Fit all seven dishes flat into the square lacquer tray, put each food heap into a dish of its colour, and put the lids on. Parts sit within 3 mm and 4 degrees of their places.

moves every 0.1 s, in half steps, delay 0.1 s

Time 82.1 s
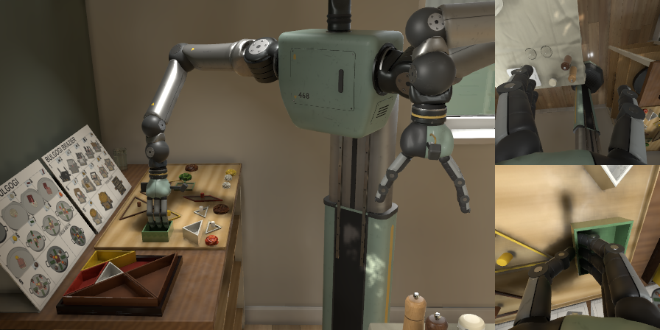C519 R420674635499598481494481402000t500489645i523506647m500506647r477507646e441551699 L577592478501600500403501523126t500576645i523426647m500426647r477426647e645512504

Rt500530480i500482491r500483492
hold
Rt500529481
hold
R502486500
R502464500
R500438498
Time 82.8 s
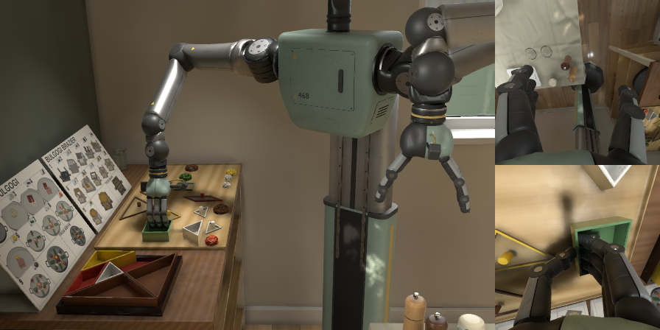C519 R420671635499598481494481402000t500491644i523506646m500506646r477507646e442550700 L577592478501600500403501523126t500576645i523426647m500426647r477426647e645512504

R502418488498504500500
R501420458498516500500
R501442414500532500500
R500468380500544500500
R498486370500552500500e439552405
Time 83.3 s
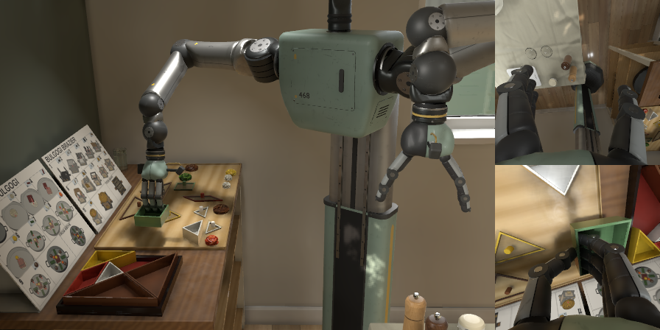C519 R420654619495598481473480406000t500491644i523506646m500506646r477507646e439551696 L577592478500600500403500523126t500576645i523426647m500426647r477426647e644512504

R500494368500556500500e438546385
R500496372500556500500
R502498380498552500500
R502504396498542500500
R503510414498530502500
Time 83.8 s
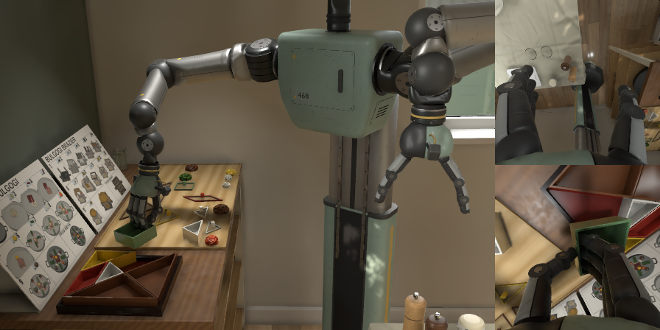C519 R419654587488598485433481428000t500491644i523506646m500506646r477507646e427560670 L577592477501600500403501524126t500576645i523426647m500426647r477426647e645512504

R501516440500518502500
R501518462500510500500
R502516484
R500512498
R502508504
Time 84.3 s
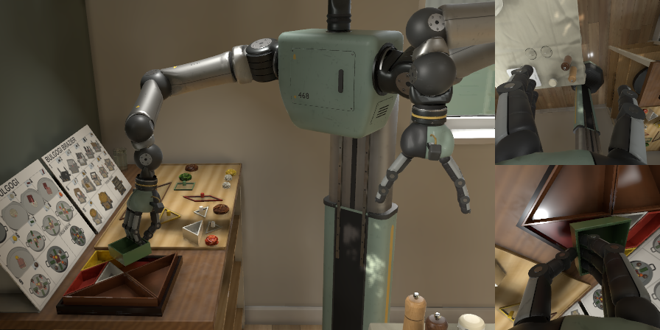C519 R419659574487598487425482437000t500491644i523506646m500506646r477507646e425566653 L577592477501600500403501523126t500576645i523426647m500426647r477426647e645512504

R502502504
hold
R500498500t500528482m500482491r500482491
hold
hold
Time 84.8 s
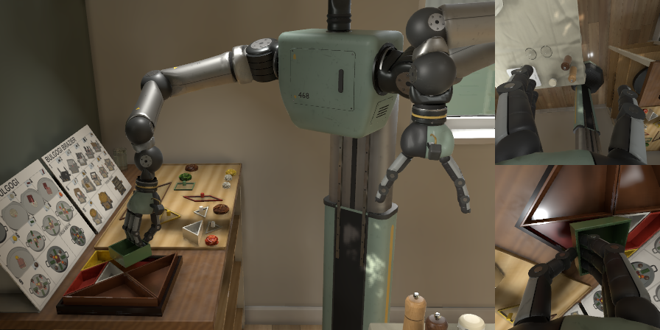C519 R419660574487598487425481437000t500491644i523506646m500506646r477507646e425567653 L577592478501600500403501523126t500576645i523426647m500426647r477426647e645512504

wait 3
R500504504496502506500
R500512504494502508500
R502516506492502508500
R502516504492504510500
R502518504
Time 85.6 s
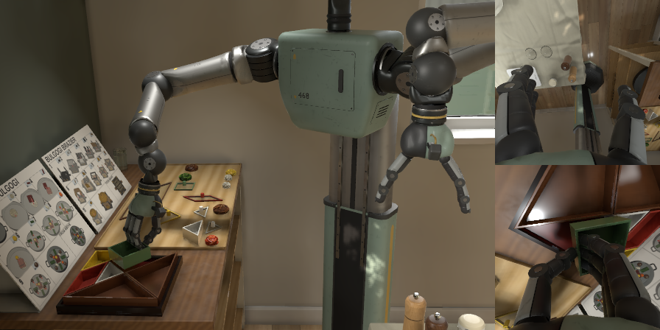C519 R419664575481597483425474439000t500491644i523506646m500506646r477507646e426569656 L577592478501600500403501523126t500576645i523426647m500426647r477426647e645512504

R502522502498500502500
R502526502
R502526502
R502522502
R502518502e500504492
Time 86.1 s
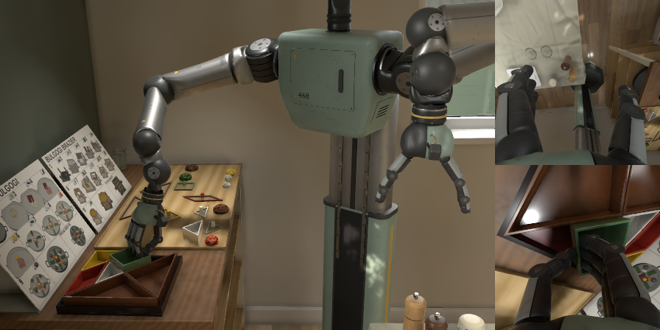C519 R419671575479596483425473440000t500491644i523506646m500506646r477507646e427572655 L577592477501600500403501523126t500576645i523426647m500426647r477426647e645512504

R500512502
R500506502
R502504502
hold
hold
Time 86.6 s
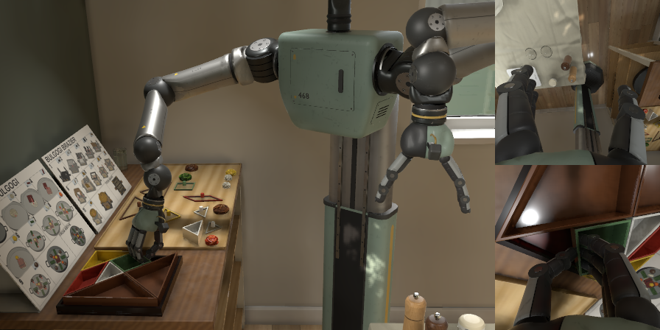C519 R419674575479596482425473440000t500491644i523506646m500506646r477507646e427572655 L577592478501600500403501523126t500576645i523426647m500426647r477426647e645512504

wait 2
Rt500515493i500490496m500490496r500491496
Rt500500499i500499500m500499500r500499500
Rt500499500i500501500m500501500r500501500
R502496502
R502494502t500500499i500501499m500501499r500501499
R500490502i500501499
R500478502t500496500i500505500m500505500r500505500
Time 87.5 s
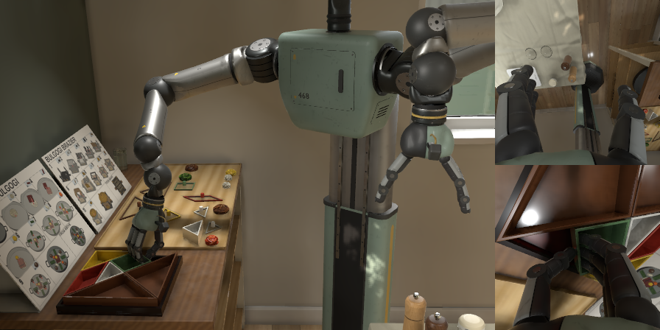C519 R419673575479596482425472440003t500488644i523508647m500509647r477509646e427572655 L577592478501600500403501523126t500576645i523426647m500426647r477426647e645512504

R502462504500498500500t500492500i500509500m500509500r500508500
R510450516502482498500t500491500i500507500m500507500r500507500
R520448528504462496500t500496501r500503500
R529458540504448496500t500500501m500501500
R533476549506440496500
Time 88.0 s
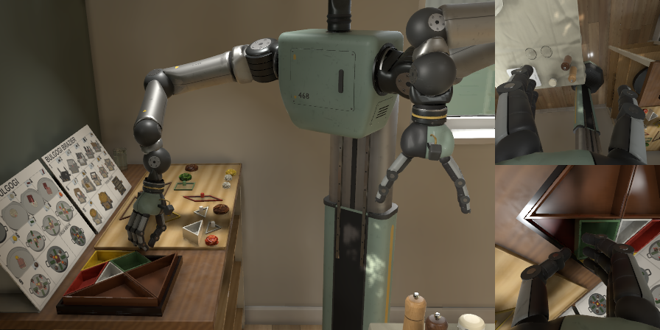C519 R422662579484597480438474426018t500481645i523516646m500516646r477516646e426567661 L577592477501600500403500523126t500576645i523426647m500426647r477426647e645512504

R533488549506436496500
R533494545508436498500
R531498544508436498500e504482522
R531498540508436498500
R529498538508438500500
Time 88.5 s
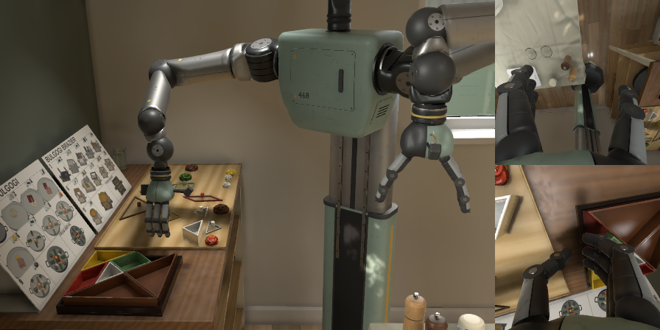C519 R431659591498598481491481402017t500482645i523516646m500516646r477516646e428561672 L577592478501600500403501523126t500576645i523426647m500426647r477426647e645512504

R529500540508436502500
R529498540506436502500
R531498540506436502500
R529500538506436504500
R529500538508436504500
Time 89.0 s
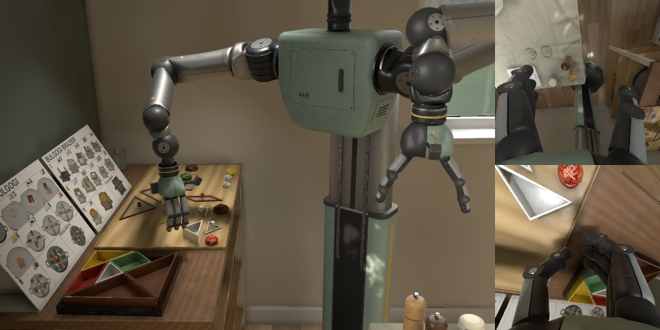C519 R440659603506599490555488418016t500482645i523516646m500516646r477516646e430559677 L577592478501600500403501523126t500576645i523426647m500426647r477426647e645512504

R529498540506438504500
R533498541504438506500
R535500543504436506500
R537502547504436506500
R537506547502444506500
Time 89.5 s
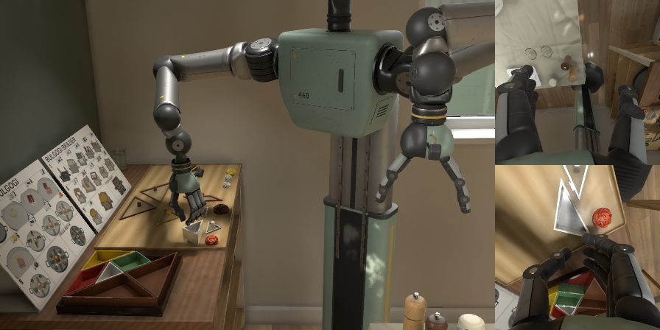C519 R448660614505600498593495463016t500482645i523516646m500516646r477516646e431559681 L577592478501600500403501523126t500576645i523426647m500426647r477426647e645512504

R535510545502450506500
R531514538500462504500
R524518530500474502500
R514518520500486502500
R506514508
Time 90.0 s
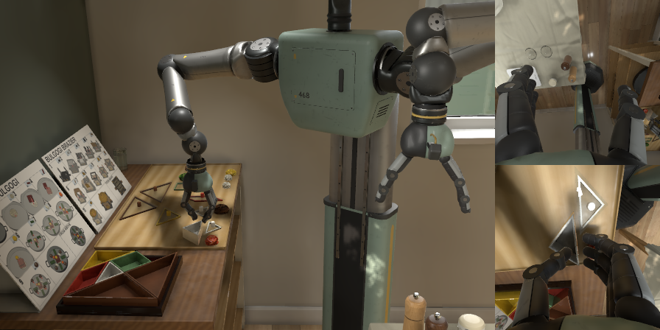C519 R455664623501600500600499494016t500482645i523516646m500516646r477516646e433559685 L577592478501600500403500523126t500576645i523426647m500426647r477426647e645512504

R502510504
R502508502
hold
hold
hold
R496512504
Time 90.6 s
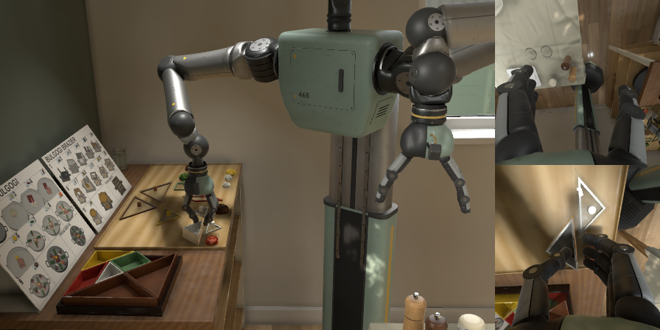C519 R455666623501600500600499495016t500482645i523516646m500516646r477516646e433560685 L577592478501600500403501523126t500576645i523426647m500426647r477426647e645512504

R494528504
R498532504
R500526502e494504486
R500518502500502500500e496504486
R500510500
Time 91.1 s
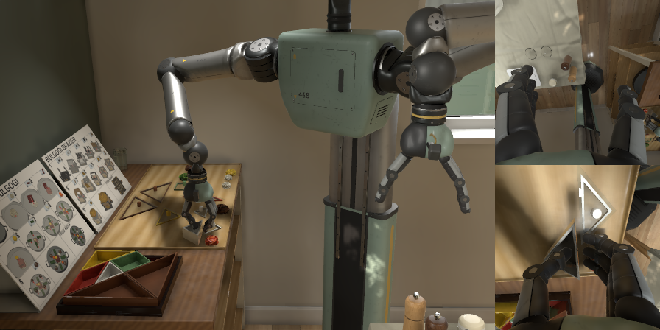C519 R454673624501600500600499495016t500482645i523516646m500516646r477516646e433561683 L577592478501600500403501523126t500576645i523426647m500426647r477426647e645512504

hold
R500500502
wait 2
R502500502t500502500i500499500m500499500r500499500
Rt500505500i500496500m500496500r500496500
Rt500505500
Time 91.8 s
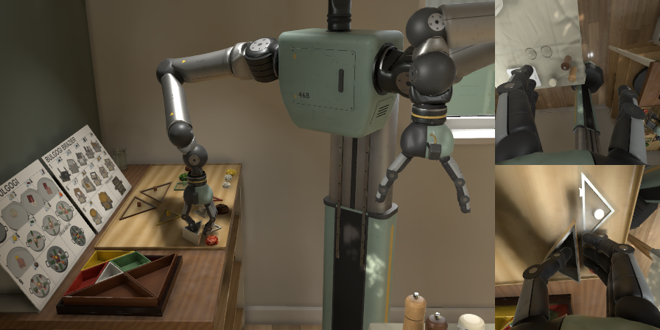C519 R454674624501600500600499494016t500482645i523516646m500516646r477516646e433562683 L577592478501600500403501523126t500576645i523426647m500426647r477426647e645512504

Rt500505500i500495500m500496500r500496500
Rt500505500i500495500m500495500r500496500
Rt500505500i500495500r500496500
Rt500500499i500495500m500495500r500496500
Rt500499500i500495500m500495500r500496500
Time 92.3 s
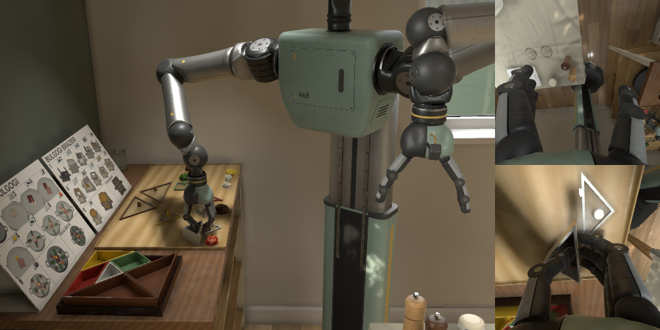C519 R455674624501600500600499494003t500489645i523509647m500509647r477509646e433562683 L577592478501600500403501523126t500576645i523426647m500426647r477426647e645512504

Rt500502500i500499500m500500499r500501500
Rt500515494i500495498m500496498r500496498
Rt500527485i500490494m500490494r500489494
Rt500532478i500484491m500484492r500483491
Rt500530480m500483492
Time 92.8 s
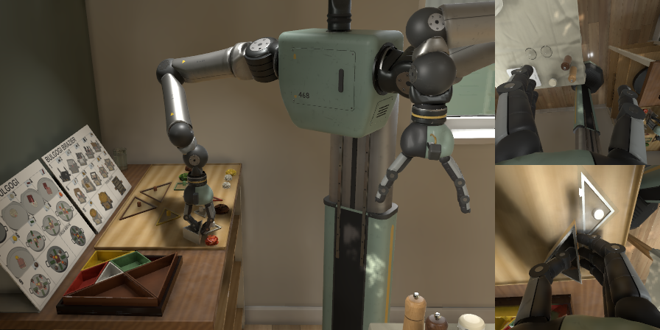C519 R454674624501600500600499494000t500491645i523507647m500508646r477508646e433562683 L577592478501600500403501523126t500576645i523426647m500426647r477426647e645512504

Ri500483491
Rr500483492
Ri500483492
hold
R500494502
R500476502
R500456500500498500500
